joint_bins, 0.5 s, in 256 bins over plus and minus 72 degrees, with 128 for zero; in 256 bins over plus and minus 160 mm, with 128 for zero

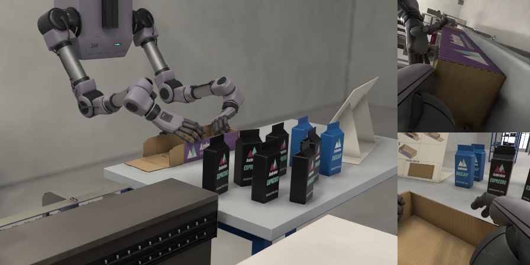R joints 21 -10 93 28 -76 -1, 590 -60 869, -5 57 -82, 96 24 11, 96, tips 15 -38 107, 29 132 105, 5 133 106, -19 133 102, -45 125 81. L joints 25 6 82 57 -80 -104, 615 156 821, 56 -23 -80, 13 97 -18, 5, tips 14 -38 123, 21 -57 125, 5 -58 125, -12 -59 122, -31 -62 110. Torso joints 426. Base. Camera 1880 -1417 1354, -65 72 -24, 74 67 3

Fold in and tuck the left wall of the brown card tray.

128 128 128 128 128 128 255 128 128 128 128 128 128 128 128 128 128 128 128 128 128 128 128 128 128 128 128 128 32 129 131 128 128 124 127 128 124 129 128 125 128 127 125 128 128 128 128 128
